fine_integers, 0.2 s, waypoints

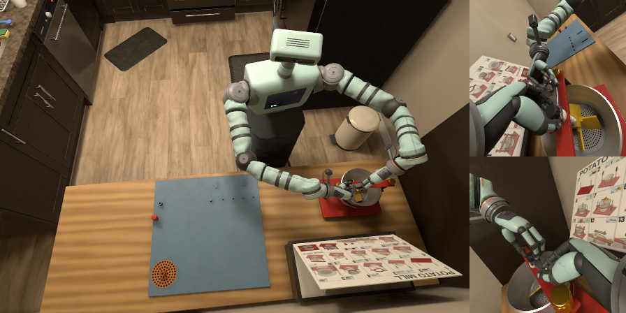R 580 141 217, -42 81 -40, 89 45 0, 0, tips 12 30 105, 13 48 105, 5 37 62. L 587 204 225, -1 0 -100, -35 94 1, 28, tips 13 -19 105, 18 -61 105, 3 -59 105. Base. Camera 791 -400 1207, -42 9 -90, 24 97 -1
57984,14051,21703,-10748,-17533,-6989,0,1217,3033,10484,1332,4833,10527,535,3670,6208,58740,20394,22537,5531,-30869,-82,2775,1263,-1929,10451,1827,-6053,10508,328,-5875,10478,0,0,0

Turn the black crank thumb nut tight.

57950,14080,21719,-10753,-17535,-6990,0,1227,3040,10486,1350,4801,10494,533,3663,6208,58654,20412,22627,12082,-28931,-33,3224,1269,-1749,10451,1825,-6098,10506,329,-6143,10479,-4,3,3
